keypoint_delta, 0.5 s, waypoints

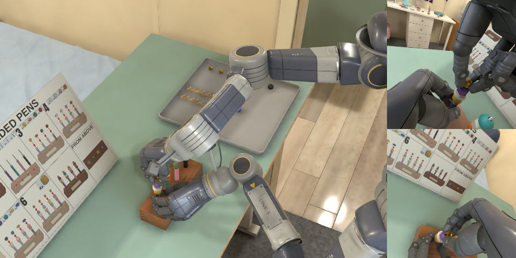R -88 955 810, 0 100 -1, -75 1 67, 5, tips 15 37 125, 23 57 125, 6 56 126, -10 41 61, -21 40 55. L -89 1025 809, -68 57 46, 56 0 83, 6, tips 15 -36 124, 21 -56 125, 4 -58 125, -12 -52 122, -27 -53 109. Base. Camera 1111, 0 70 72, 100 0 0

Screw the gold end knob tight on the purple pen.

R500500498505499495496499511t501495500i500505500m500505500r500500500l500500500 L501500500497501496503501505t501489496i499506498m501508496r500499500l500500500 B500500500
